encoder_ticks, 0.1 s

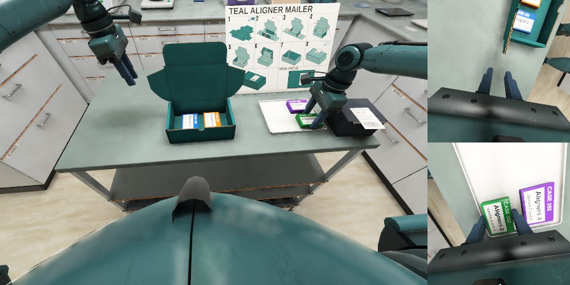R joints 104 57 -123 81 107 -70 -70, 502 -377 907, -1 10 -100, 100 -3 -2, 55. L joints 95 31 -86 64 99 -93 -55, 584 194 1042, 0 -17 -99, -100 -1 0, 26. Torso joints 400. Base. Head -5 52. Camera 104 -7 1321, 61 -5 -79, -9 -100 0
3229,2692,654,2972,3267,1255,1256,55,3133,2404,1074,2775,3176,990,1417,26,400,0,0,2048,1990,2639

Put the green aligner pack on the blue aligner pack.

3293,2703,683,3009,3265,1188,1334,53,3133,2404,1074,2774,3176,989,1416,26,400,0,0,2048,1991,2639
